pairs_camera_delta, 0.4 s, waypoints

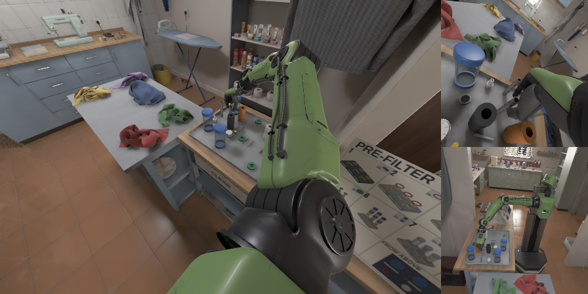R 57 -218 817, 0 66 75, -66 -56 50, 15, tips 14 26 124, 15 68 125, 6 43 74, -10 40 66. Base. Head -49 48. Camera 565, 0 -66 -75

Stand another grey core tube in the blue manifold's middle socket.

position x=+0 y=+0 z=+0 grip=-8 thumb thumb_x=+0 thumb_y=+5 thumb_z=+0 index index_x=+0 index_y=-8 index_z=+0 middle middle_x=+0 middle_y=+0 middle_z=+0 ring ring_x=+0 ring_y=+0 ring_z=+0 | base forward=+0 left=+0 turn_left=+0.0 | head pan=+0.1 tilt=+0.0
